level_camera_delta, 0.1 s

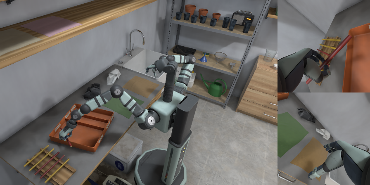R 136 934 1437, -1 100 0, -77 -1 63, 81, tips 13 -10 103, 18 89 104, 3 90 105, -11 90 102. L -451 1063 821, 1 100 -1, 80 0 61, 3, tips 15 -27 90, 16 -48 91, 5 -38 54, -8 -36 48. Base. Camera 2039, 2 62 78, 100 -3 0

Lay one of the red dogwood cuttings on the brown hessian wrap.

R500500500500500500500 L499499514500506500498t500497499i501504498m500500500r500500500 B500500500
